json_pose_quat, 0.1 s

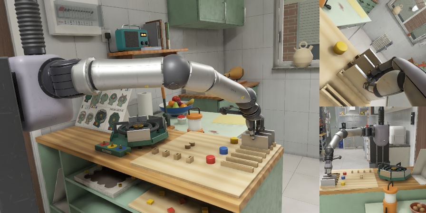R 595 -471 70, 9 0 -100, 100 0 9, 0, tips 12 32 104, 20 45 105, 5 45 105, -8 34 55. Base. Camera -287 -789 390, 74 65 -20, 65 -76 -8
{"arm": {"position": [0.595, -0.471, 0.070], "rotation": [0.032, 0.705, 0.707, 0.031], "gripper": 0.000, "thumb": [0.012, 0.032, 0.104], "index": [0.020, 0.045, 0.105], "middle": [0.005, 0.045, 0.105], "ring": [-0.008, 0.034, 0.055]}, "base": [0.000, 0.000, 0.000]}

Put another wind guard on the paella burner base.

{"arm": {"position": [0.595, -0.471, 0.072], "thumb": [0.015, 0.052, 0.096], "index": [0.018, 0.037, 0.101], "middle": [0.005, 0.036, 0.100], "ring": [-0.008, 0.033, 0.053]}}
